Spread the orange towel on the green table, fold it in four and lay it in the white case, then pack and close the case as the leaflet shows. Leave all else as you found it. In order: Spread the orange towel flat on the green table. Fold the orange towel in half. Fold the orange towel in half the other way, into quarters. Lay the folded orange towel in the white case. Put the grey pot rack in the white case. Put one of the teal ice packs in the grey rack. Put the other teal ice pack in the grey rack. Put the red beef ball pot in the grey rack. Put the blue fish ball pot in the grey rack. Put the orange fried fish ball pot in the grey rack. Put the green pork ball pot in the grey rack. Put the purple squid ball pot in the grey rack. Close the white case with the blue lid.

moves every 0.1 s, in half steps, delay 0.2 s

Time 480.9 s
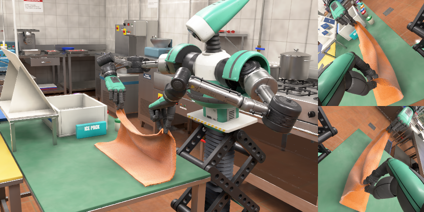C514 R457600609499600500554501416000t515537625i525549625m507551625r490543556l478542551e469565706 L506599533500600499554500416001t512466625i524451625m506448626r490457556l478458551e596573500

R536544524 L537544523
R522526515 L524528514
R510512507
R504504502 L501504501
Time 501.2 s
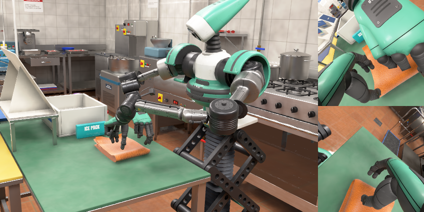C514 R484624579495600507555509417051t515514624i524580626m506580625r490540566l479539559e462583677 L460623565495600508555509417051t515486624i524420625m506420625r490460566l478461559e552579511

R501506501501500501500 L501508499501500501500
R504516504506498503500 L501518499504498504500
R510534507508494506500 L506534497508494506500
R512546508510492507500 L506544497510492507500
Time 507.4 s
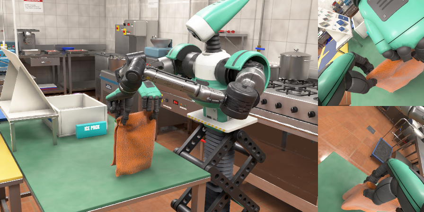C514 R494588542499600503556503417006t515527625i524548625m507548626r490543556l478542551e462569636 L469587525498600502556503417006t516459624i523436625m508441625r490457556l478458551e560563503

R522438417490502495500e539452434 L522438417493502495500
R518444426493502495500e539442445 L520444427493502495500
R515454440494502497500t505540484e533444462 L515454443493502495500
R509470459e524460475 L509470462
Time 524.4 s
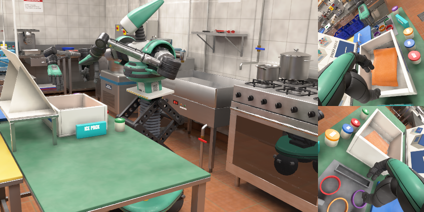C514 R351605739497600507548508412036t515521624i524572625m507573625r490540566l479539560e373567833 L416578656499600501575502434050t514485624i523421625m506420625r490460566l479461560e511558642

R536502395510512505500t500508499i499496499m500497499r500500499l500500499 L456560582503526503500
R536518395508512506500t500502500i500499500m500499500r499500500l500499500 L457560580503528503500
R535530397508512506500t500504499i500498499m500497499l500500499e499498402 L456562582503528503500
R535536399510512505500t500499500i500501500m500500501r500500501l500500501e508498403 L455562580503528503500
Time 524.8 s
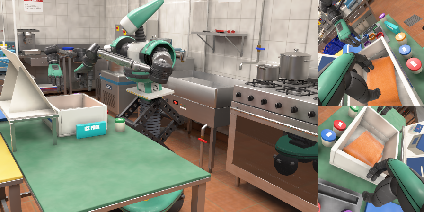C514 R359603718494599515540516410029t515525624i523569625m507569625r490540566l479539559e369565814 L406590674498600503560504420050t514485624i523421625m506420625r490460566l479461560e501564642

R532538411508510503500e513502409 L456560582503526503500
R527536423506508503500i500501501m500502501l501500500e517506424 L457560580501526501500
R517536451503504503500t499506500 L460556572501524501500
R508538473t500520499 L465550557501520501500e447522525
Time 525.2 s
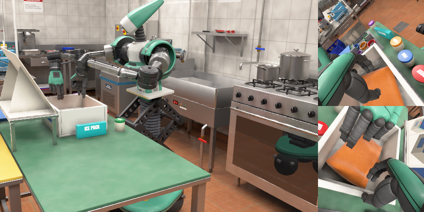C514 R365609698493597522532523408041t516512625i523569625m507569626r490540566l478539560e370565793 L397604691498600505543506410050t514485624i523421625m506420625r490460566l479461560e487571645

R502534487t501532499 L479542533503512500500e468514516
R502532493t501539498 L490532512503506500500
Rt502546497 L496518498
Rt503551495
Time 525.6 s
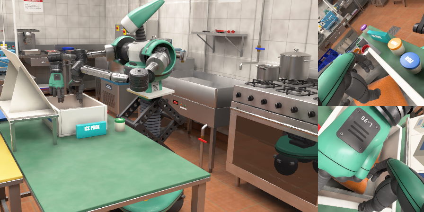C514 R367611694491596525530527408058t514496624i524569626m507569626r490540566l479539559e372564785 L391613702498600506531506405050t515485624i523421625m506420625r490460566l479461560e475576650

R500530494493500495500t504556492 L496502493
Rt504558490
hold
Rt504557489
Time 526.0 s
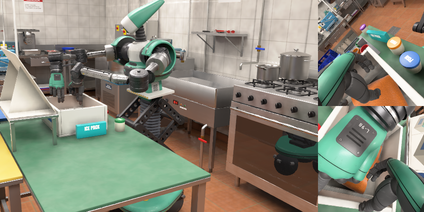C514 R367611694490596526529528408057t513497624i524569626m507569626r490540566l479539559e372564785 L391615702498600506531507405050t515485624i523421625m506420625r490460566l479461560e475577650

hold
hold
Rt503556488 L495502488
L495504486
hold
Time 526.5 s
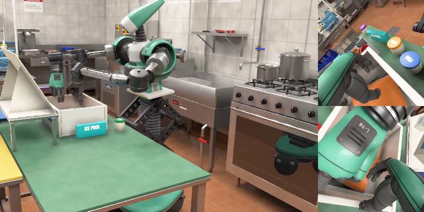C514 R367610695490596526528528408055t513500624i524569626m507569626r490540566l479539559e372564785 L391615703498600506531507405050t515485624i523421625m506420625r490460566l479461560e475577650

hold
hold
hold
Rt503556488
Rt502556488
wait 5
Rt502556488
hold
hold
hold
Rt502556488
hold
hold
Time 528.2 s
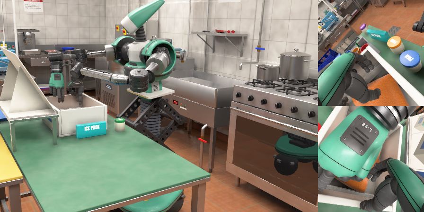C514 R367610695490596526528528408054t512500624i524569626m507569626r490540566l479539559e372564785 L391615702498600506531507405050t515485624i523421625m506420625r490460566l479461560e475577650

hold
Rt501556488
hold
hold
hold
hold
L495504491
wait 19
R501516486
R499500484
R501488483
R505482485t503548487
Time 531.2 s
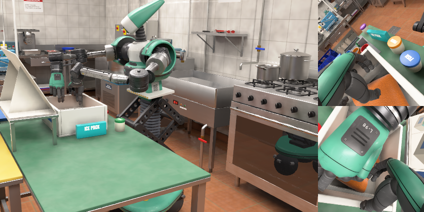C514 R367610695491596526528528408052t511502624i524569626m507569626r490540566l479539559e372564786 L391615702498600506531507405050t515485624i523421625m506420625r490460566l479461560e475577650

R509486489t507536488
hold
Rt511527491 Lm500493501
Rt511524492 Lm500490501
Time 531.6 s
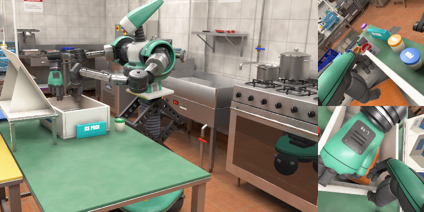C514 R366608694492597525529526408026t504528622i524569626m507569626r490540566l479539559e371564786 L390615700498600507531508405047t515485624i523421625m507426625r490460566l479461560e475577650

Rt512522493 Lm500487501
R509496495t513519494 Lm499486501
Rt515518495 Lm499485501
Rt516516495 Lm499484501
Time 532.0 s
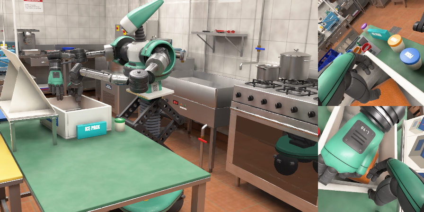C514 R366607694492597524529525408022t505533622i524569626m507569626r490540566l479539559e371564786 L390615699498600508531508405046t514485624i523421625m507428625r490460566l479461560e476577650

Rt507497501 Lm499485500
Rt498481506 Lm500489500
Rt495479506 Lm500492500
Rt495485504 Lm500494500
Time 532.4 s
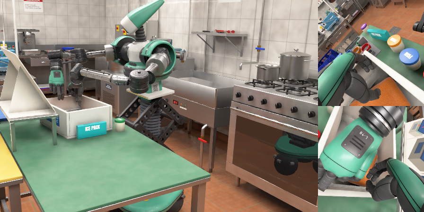C514 R367607693492597523530524408007t521547618i524569626m507569626r490540566l479539559e371564786 L391615700498600508531508405051t515485624i523421625m506418625r490460566l479461560e476577650

Lm500496500
Lm500498500
R501496501t500498500 Lm500499500
R499490501t500499500 Lm500501500
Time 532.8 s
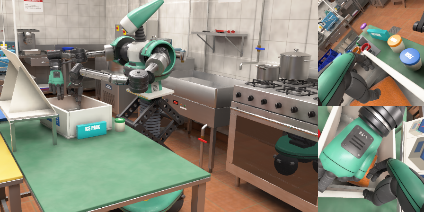C514 R367607693492597523530524408028t515526624i524569626m507569626r490540566l479539559e371564786 L390615700498600507531507405053t515486624i523421625m506415626r490460566l479461560e475577650

R501484499
R506484492 Lm500502500
R512488483
R515494478 Lm500502500
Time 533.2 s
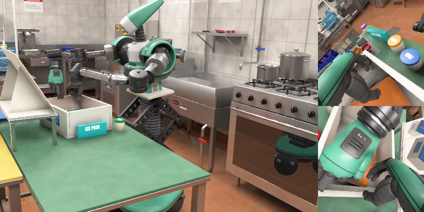C514 R367605693493597523530524408030t515524625i524569626m507569626r490540566l479539559e371563786 L390615700498600507531507405052t515486624i523421625m506417626r490460566l479461560e475577650

R515498478
R512502481 Lm501502500
R508504488
hold
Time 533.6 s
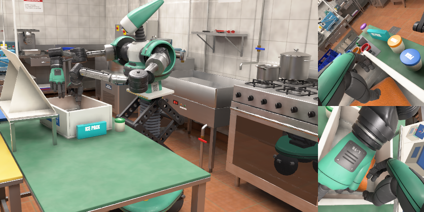C514 R370603689493597523530524408030t515524625i524569626m507569626r490540566l479539559e373562782 L390615701498600507531507405051t515486624i523421625m506419626r490460566l479461560e475577650

Lm499501499
hold
hold
R497512500
R494524500
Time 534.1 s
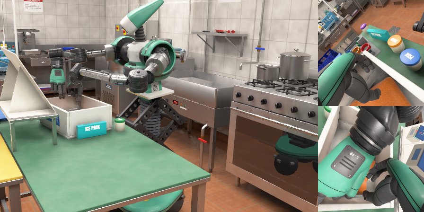C514 R371604687492597523530524408030t515524625i524569626m507569626r490540566l479539559e373562780 L390615701498600507531507405050t515486624i523421625m506421625r490460566l479461560e475577650

R490538501e501510501
R489544500
R489540500
R492534500
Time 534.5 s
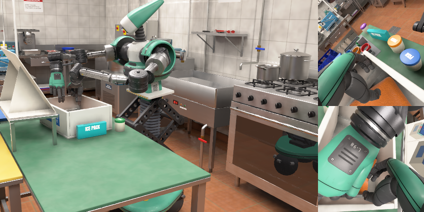C514 R369610687493597523530524408030t515524625i524569626m507569626r490540566l479539559e373564780 L390615701498600507531507405050t515486624i523421625m506421625r490460566l479461560e475577650

R494518503
R495508507
R497502511 L501498504
R498500513 L503498506
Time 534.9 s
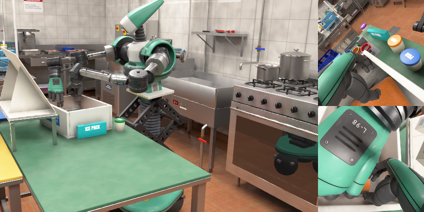C514 R367616687493597523530524408030t515524625i524569626m507569626r490540566l479539559e374567780 L390615701498600507531507405050t515486624i523421625m506421625r490460566l479461560e475577650

R498500515 L503500509
R497500517 L501500510m501499501
R495500521t500496500 L502500514
R493500522t500494501 L501500516i501499501
